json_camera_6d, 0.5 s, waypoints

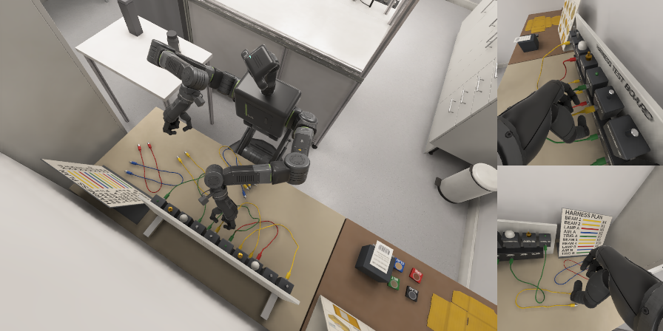R -268 -128 910, 2 65 76, -91 33 -25, 13, tips 17 27 106, 17 66 108, 6 44 74, -10 40 66, -21 39 59. L -114 239 930, -39 72 57, -86 -50 4, 13, tips 16 -27 106, 17 -66 108, 7 -43 68, -10 -41 59, -22 -41 53. Base. Camera 1105, 9 -44 -89
{"right": {"position": [-0.268, -0.128, 0.910], "rotation": [0.415, 0.684, -0.600, -0.910, 0.328, -0.255], "gripper": 0.013, "thumb": [0.017, 0.027, 0.106], "index": [0.017, 0.066, 0.108], "middle": [0.006, 0.044, 0.074], "ring": [-0.010, 0.040, 0.066], "little": [-0.021, 0.039, 0.059]}, "left": {"position": [-0.114, 0.239, 0.930], "rotation": [-0.315, 0.477, -0.821, -0.864, -0.501, 0.041], "gripper": 0.013, "thumb": [0.016, -0.027, 0.106], "index": [0.017, -0.066, 0.108], "middle": [0.007, -0.043, 0.068], "ring": [-0.010, -0.041, 0.059], "little": [-0.022, -0.041, 0.053]}, "base": [0.000, 0.000, 0.000]}

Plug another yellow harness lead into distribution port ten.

{"right": {"position": [-0.268, -0.128, 0.911], "rotation": [0.415, 0.685, -0.600, -0.910, 0.328, -0.255], "gripper": 0.013, "thumb": [0.017, 0.027, 0.106], "index": [0.017, 0.066, 0.108], "middle": [0.006, 0.044, 0.074], "ring": [-0.010, 0.040, 0.066], "little": [-0.021, 0.039, 0.059]}, "left": {"position": [-0.065, 0.145, 0.997], "rotation": [-0.076, 0.543, -0.837, -0.974, -0.220, -0.054], "gripper": 0.012, "thumb": [0.017, -0.028, 0.106], "index": [0.017, -0.066, 0.107], "middle": [0.006, -0.043, 0.074], "ring": [-0.010, -0.040, 0.066], "little": [-0.022, -0.040, 0.058]}, "base": [0.000, 0.000, 0.000]}
